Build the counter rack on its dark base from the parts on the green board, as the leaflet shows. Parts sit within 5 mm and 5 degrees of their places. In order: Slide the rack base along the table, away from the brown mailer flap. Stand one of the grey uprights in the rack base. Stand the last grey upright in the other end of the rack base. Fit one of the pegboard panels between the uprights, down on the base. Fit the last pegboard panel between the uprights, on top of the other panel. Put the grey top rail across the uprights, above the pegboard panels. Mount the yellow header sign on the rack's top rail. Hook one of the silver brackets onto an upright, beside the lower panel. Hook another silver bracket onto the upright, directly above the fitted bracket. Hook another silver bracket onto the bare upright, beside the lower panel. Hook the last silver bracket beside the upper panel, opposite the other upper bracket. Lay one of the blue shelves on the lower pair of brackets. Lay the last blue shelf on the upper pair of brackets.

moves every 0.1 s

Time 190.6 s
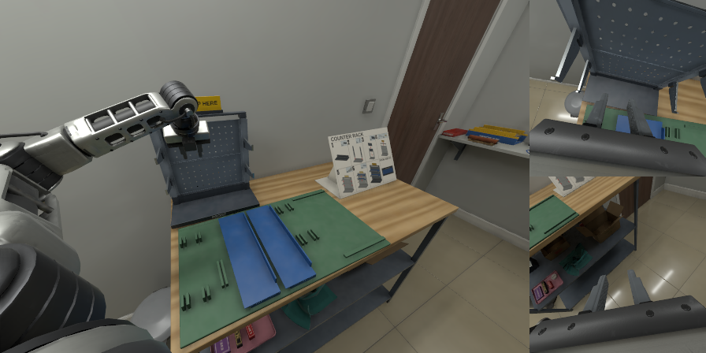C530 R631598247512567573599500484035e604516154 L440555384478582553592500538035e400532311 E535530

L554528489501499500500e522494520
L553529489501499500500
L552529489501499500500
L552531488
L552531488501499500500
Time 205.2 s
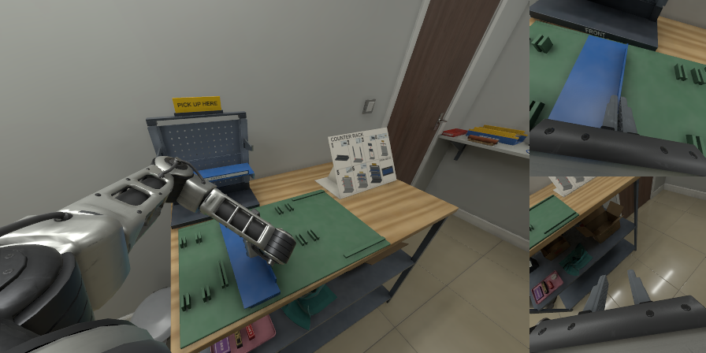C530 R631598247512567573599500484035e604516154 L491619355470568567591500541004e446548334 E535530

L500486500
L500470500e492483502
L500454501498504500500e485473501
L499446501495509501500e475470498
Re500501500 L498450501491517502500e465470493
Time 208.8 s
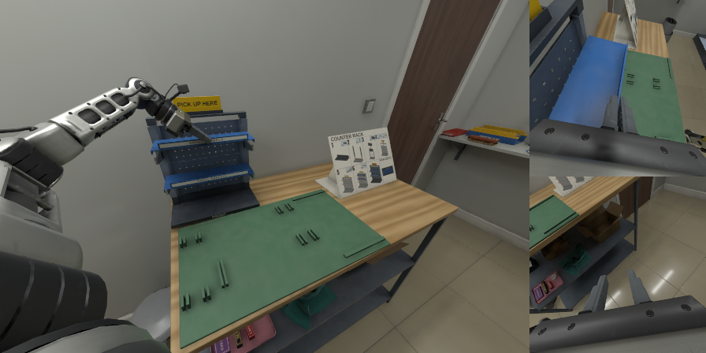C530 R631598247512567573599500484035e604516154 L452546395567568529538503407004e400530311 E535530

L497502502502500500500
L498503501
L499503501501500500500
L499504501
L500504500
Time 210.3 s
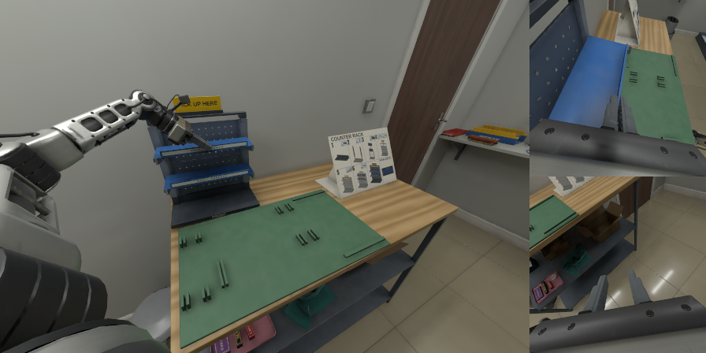C530 R631598247512567573599500484035e604516154 L451553396567568531538505407004e399532310 E535530

hold
hold
L500501500500500500531
hold
hold
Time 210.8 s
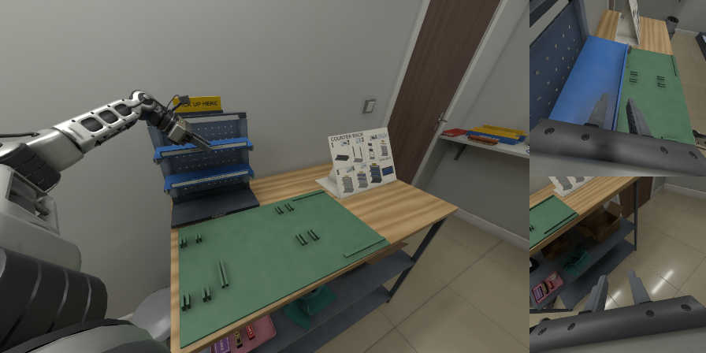C530 R631598247512567573599500484035e604516154 L451553396567568531538505407035e399532310 E535530

hold
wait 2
L500493500
L499480499
L500471497
L501470495
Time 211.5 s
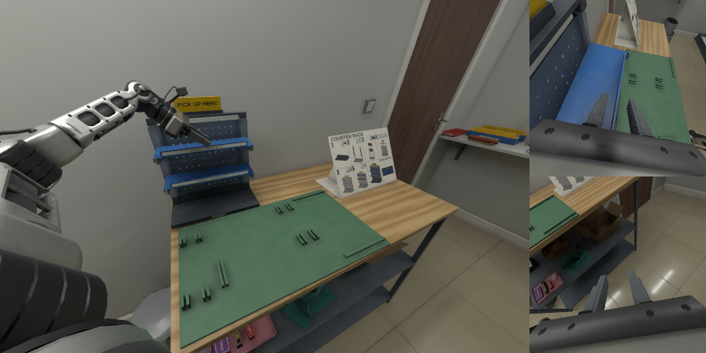C530 R631598247512567573599500484035e604516154 L451546395567568531538505407035e400531311 E535530

L504480490
L508495482500498500500
L512512473500496500500
L517527465500496499500
L520538463499496499500e481520469
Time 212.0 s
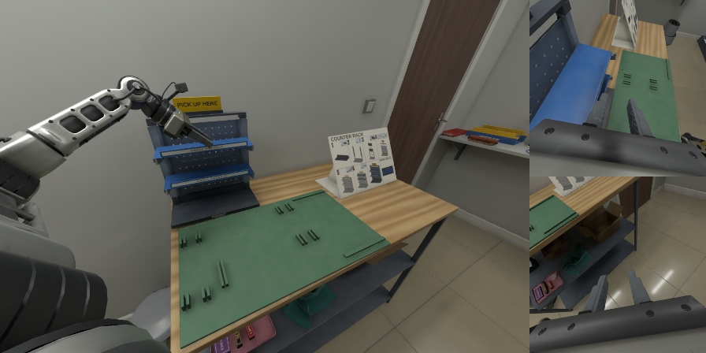C530 R631598247512567573599500484035e604516154 L456547384565568534542505409035e393535303 E535530

L520546466499496499500e485519473
L518551470499497498500
L516554473499498498500
L514555474498498499500
L513555475498497499500e495503487
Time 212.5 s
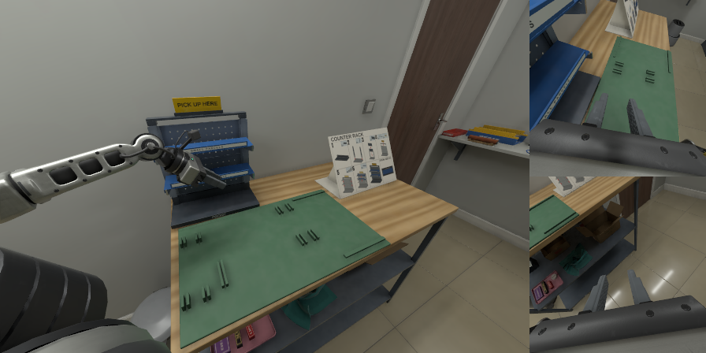C530 R631598247512567573599500484035e604516154 L466575368565567537548502412035e387541290 E535530

L510552477e497503491
L508545480499498500500e498500495
L506535485e500498500
L504524490
L502514494
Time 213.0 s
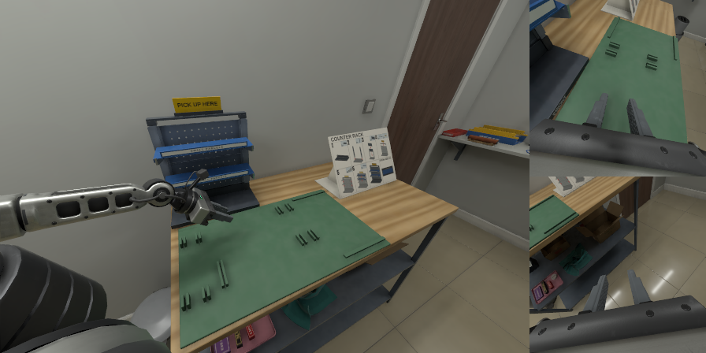C530 R631598247512567573599500484035e604516154 L470597358564567538551500414035e386541288 E535530

L501505498500500499500
hold
hold
hold
hold
L497488506500495500500
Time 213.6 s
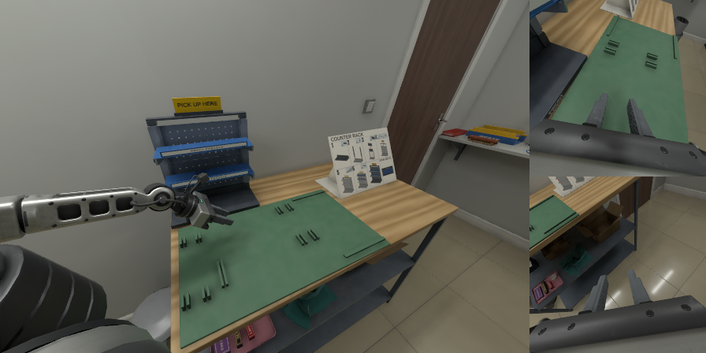C530 R631598247512567573599500484035e604516154 L471598358564566538551500414035e386541288 E535530

L494475514499489500500
L491463520499484500500
L489454526499480499500e501504501
L487449529500476499500
L486447530500474500500
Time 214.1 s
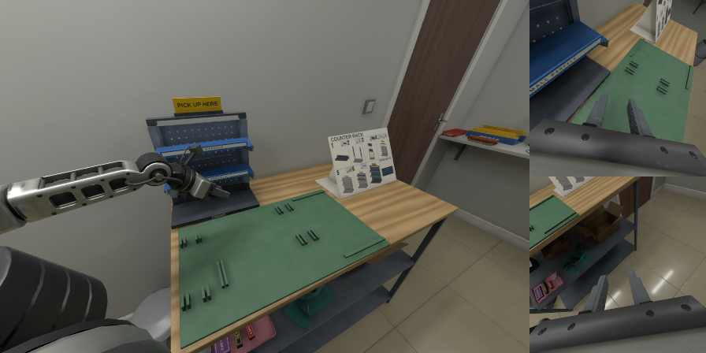C530 R631598247512567573599500484035e604516154 L466580368553567553572499430035e386542288 E535530

L486447529500473500500
L485447529501472500500
L484447528501471501500
L484447527502470501500
L484448527502470500500
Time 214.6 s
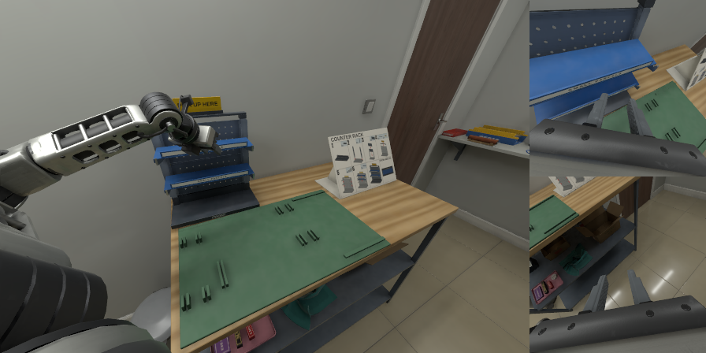C530 R631598247512567573599500484035e604516154 L457548385514566574598500481035e394535303 E535530

L484449527501471500500
L484450526501472501500
L484454525502474501500e533471527
L486463524502479501500e529475520
L486473523501484500500
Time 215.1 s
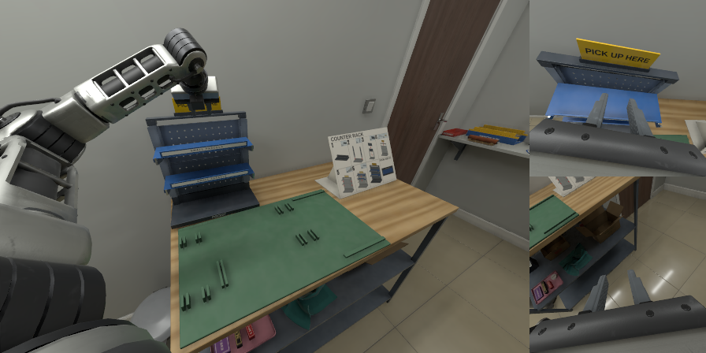C530 R631598247512567573599500484035e604516154 L448522398477563574595500530035e410521319 E535530

L487487527500491500500
L487496531
L489500526
L493501517
L497500508
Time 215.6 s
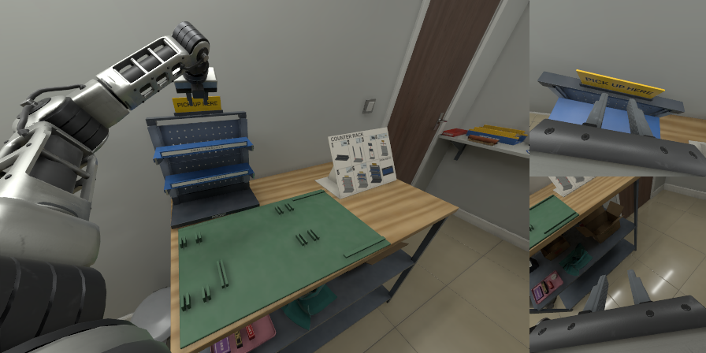C530 R631598247512567573599500484035e604516154 L442518411471564571593500538035e417518323 E535530

L500500503
hold
hold
hold
L498500504
L496500509
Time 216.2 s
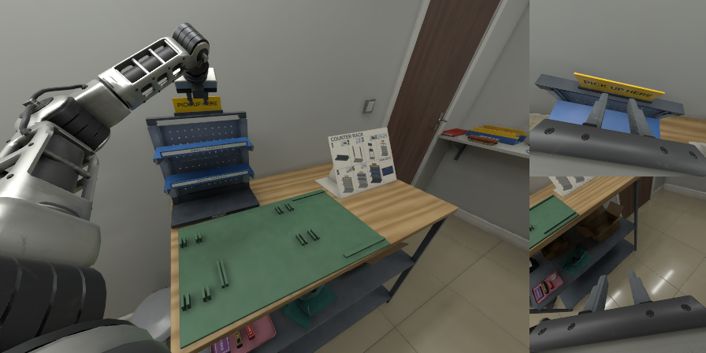C530 R631598247512567573599500484035e604516154 L442518412471563572593500537035e418517324 E535530

L496500510
L497500509
L498500506
L499500503
L499500502
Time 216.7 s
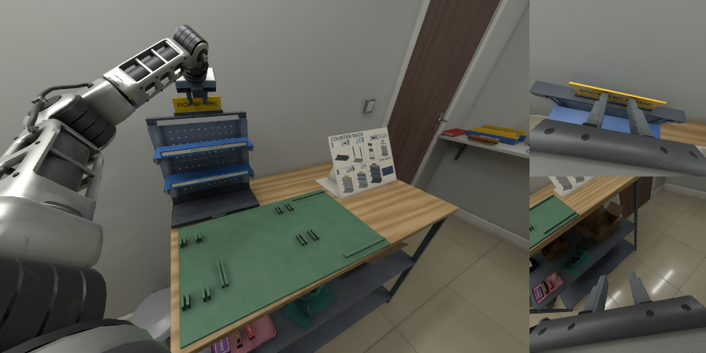C530 R631598247512567573599500484035e604516154 L440518417471564572593500537035e420517325 E535530

L499500502
L499500502
L499500502
L499500502
L499500502
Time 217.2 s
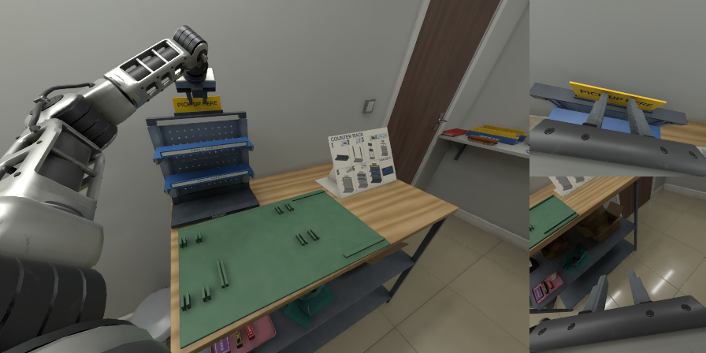C530 R631598247512567573599500484035e604516154 L439518418471563572593500537035e420517325 E535530

hold
hold
hold
hold
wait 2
L501500499
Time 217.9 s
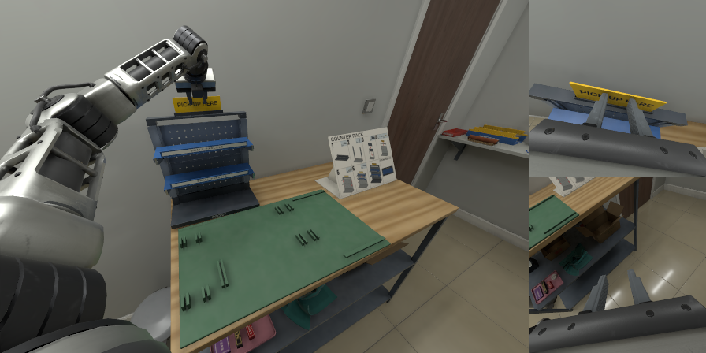C530 R631598247512567573599500484035e604516154 L439518418471563572593500537035e420517325 E535530

L501500498
hold
L500499498
L501499497
L503500492
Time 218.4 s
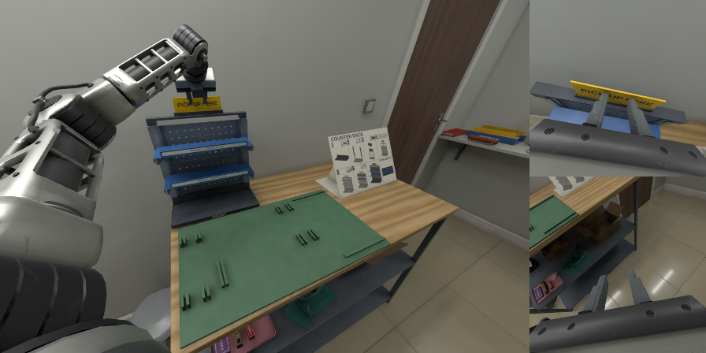C530 R631598247512567573599500484035e604516154 L440518417471563572593500537035e420517325 E535530

L506500485
L509500475
L508501465
L500502459
L488503455
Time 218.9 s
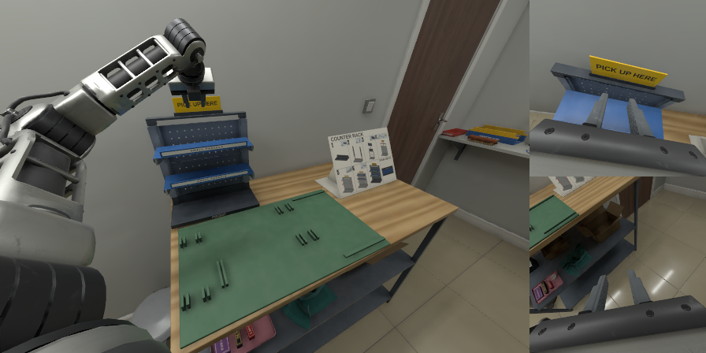C530 R631598247512567573599500484035e604516154 L442519400471563572593500537035e412520321 E535530

L475505453
L466507452
L463507452
L463507452
L466506456
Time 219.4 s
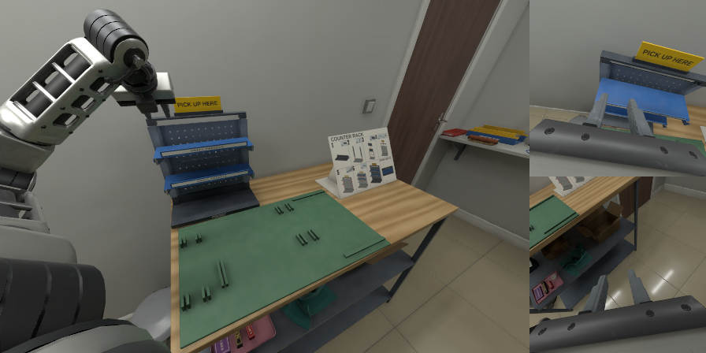C530 R631598247512567573599500484035e604516154 L426522376471563572593500537035e395532305 E535530

L470505463e485523475
L479504474e491520484
L487503484e495512490
L493502492
hold
